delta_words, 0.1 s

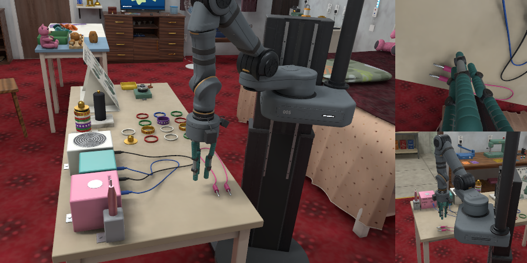R 35 588 926, 0 100 1, -99 0 15, 27. Base. Camera 652, 2 43 90, 100 -5 0

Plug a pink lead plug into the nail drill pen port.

R right 22 down 5 away 8 ccw 6 tipright 1 B500500500
